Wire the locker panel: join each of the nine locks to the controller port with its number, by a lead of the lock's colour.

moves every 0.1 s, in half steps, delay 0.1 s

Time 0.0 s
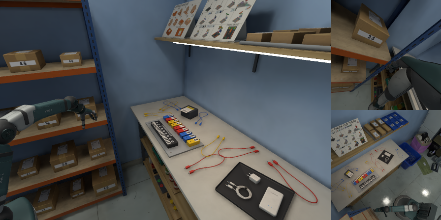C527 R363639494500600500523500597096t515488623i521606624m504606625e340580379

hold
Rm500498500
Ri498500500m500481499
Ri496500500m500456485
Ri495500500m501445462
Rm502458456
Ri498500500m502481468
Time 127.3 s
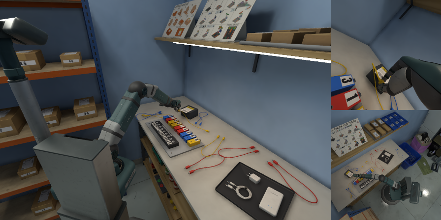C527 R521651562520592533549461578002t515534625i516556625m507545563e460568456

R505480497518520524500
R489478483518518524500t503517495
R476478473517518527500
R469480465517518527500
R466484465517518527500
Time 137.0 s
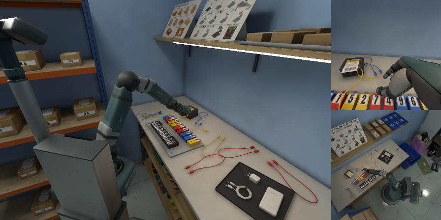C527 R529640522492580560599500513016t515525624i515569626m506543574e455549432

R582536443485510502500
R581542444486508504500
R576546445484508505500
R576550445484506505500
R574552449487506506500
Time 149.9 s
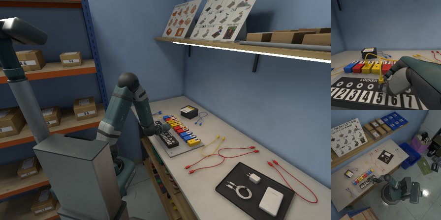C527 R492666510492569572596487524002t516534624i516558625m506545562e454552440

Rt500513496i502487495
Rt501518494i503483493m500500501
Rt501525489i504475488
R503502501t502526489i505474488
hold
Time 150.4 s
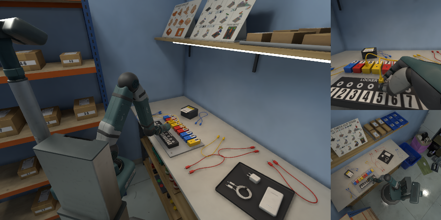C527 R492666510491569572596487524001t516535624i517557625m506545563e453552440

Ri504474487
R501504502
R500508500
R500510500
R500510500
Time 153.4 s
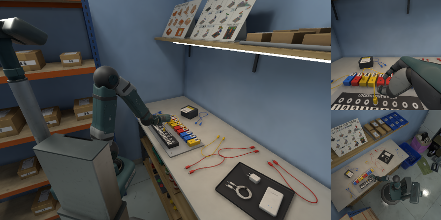C527 R493641501495569572597487519012t515528624i515566626m507544572e438540416

Rm500500502
hold
hold
R499500506497498499500t500497500i500503500
R498500515495494496500
R496500528492490491500t500497500
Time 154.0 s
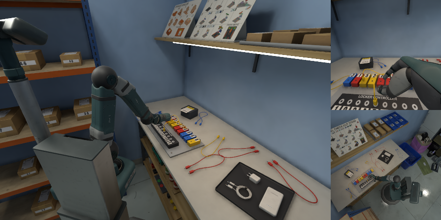C527 R493640502495569572597487520013t515528624i515567626m507544574e436540414

R497498540490484488500
R494498551486480485500
R491498557482478483500
R490498563484476482500
R490498563486476481500
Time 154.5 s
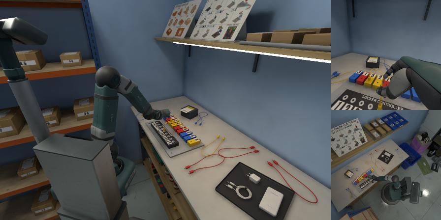C527 R492640513493578562591479537017t515525624i515569626m507544574e438541419

R490498563484476479500
R490498563484476479500
R490498563486476481500
R490498563486476481500
R488498564484476479500
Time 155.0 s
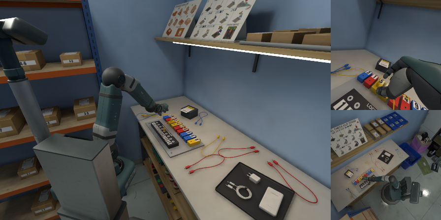C527 R490640529496587548575470560017t515525624i515569626m507544574e441544428

R490498563484476479500
R487500562487476480500
R487500562487476480500
R488500564487476480500
R490498563489476479500
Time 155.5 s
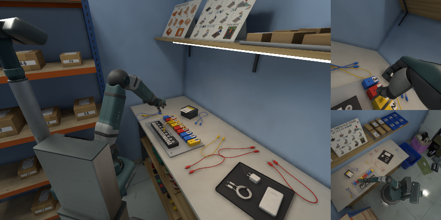C527 R488640546505593535552468579017t515525624i515569626m507544574e443549439

R488498564488476477500
R487500562488476477500
R487500562489476479500
R488500564489476479500
R488500564489476479500
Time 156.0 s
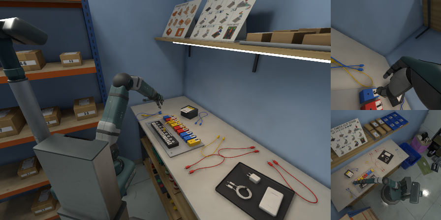C527 R485640563518595526526470592017t515525624i515569626m507544574e445556450

R488500564489476479500
R488500564491476478500
R486500563491476478500
R487502562491476478500
R489506561491476478500
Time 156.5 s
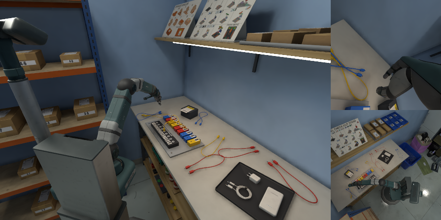C527 R483640579530593522501477597017t515525624i515569626m507544574e445567462

R489518557492476479500
R489530550492478479500
R492548540493480481500
R493562530495484484500
R495566522495488489500
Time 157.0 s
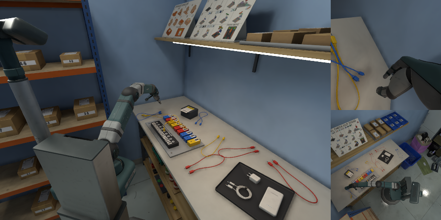C527 R481647595545587521474490596017t515525624i515569626m507544574e446583473

R497566514496490490500
R498564508496490490500
R497560507497492492500
R497546507498494494500
R499530506500496496500
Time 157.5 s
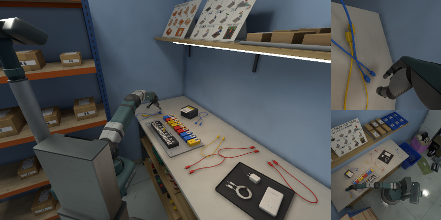C527 R480663599551583522464497593017t515525624i515569626m507544574e446595479

R501514502
hold
hold
hold
R499510498
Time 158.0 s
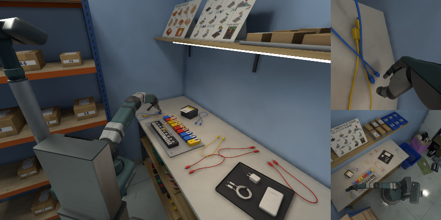C527 R480668599552582523462498593017t515525624i515569626m507544574e446598480

R499522498
R497534499
R498540501
R500536500
R500524500
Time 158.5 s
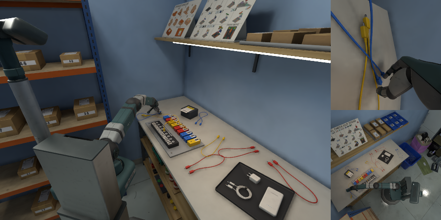C527 R480676599552582523462498593017t515525624i515569626m507544574e446601481

R500512500
R500504500
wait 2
Rt500506500i500494500
R499500503
Ri500494500
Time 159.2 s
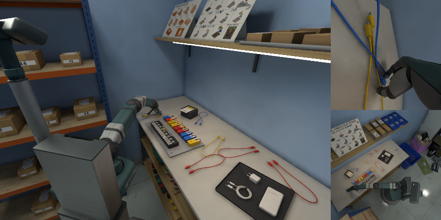C527 R480678599552582523462498593013t515527624i515567626m507544574e446603481

R498500504t500505500i500493500
Ri501494500
R498500501t500504500i501493500
Rt500505500i501493500
Rt500505500i500498499
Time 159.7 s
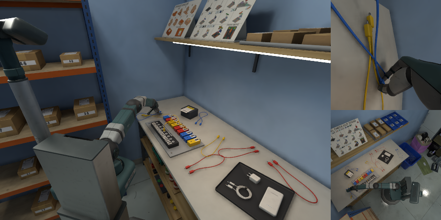C527 R480678600552582523462498592004t515533625i516559626m507544574e446604482

Rt501506498i501492497
Rt501513496i502485495m500500497
Rt502518494i504479493
Rt502519494m500500497
Rm500500497
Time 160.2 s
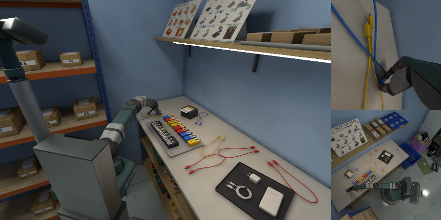C527 R480678600552582524462497592001t514534625i519556627m507544572e446604482

R500506500498500501500i499481492m500500497
Rm500500497
R500506500m500500497
R502494499
R501478497m500500497
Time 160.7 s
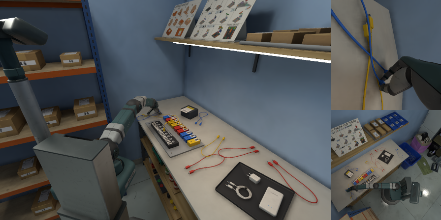C527 R480678600552582523462498593000t510535624i518556626m507544567e446604482

R502458496502506506500
R506444491503512512500m500500497
R510444486503518519500
R513450483503524524500
R513452483504526526500
